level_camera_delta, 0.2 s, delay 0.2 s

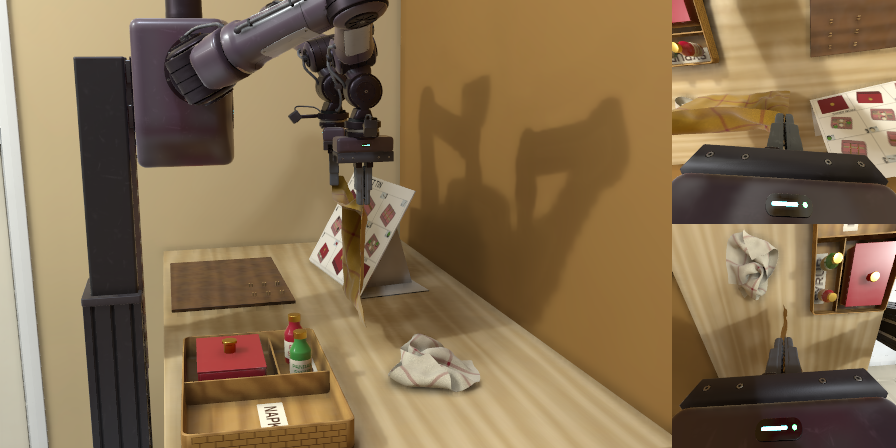R 50 255 1501, 0 100 0, -98 0 -21, 2. L -7 253 1746, 0 100 0, -2 0 100, 2. Base. Camera 573, 0 20 98, 100 1 0

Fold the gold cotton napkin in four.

R491513501500500500501 L491509503500500500502 B500500500
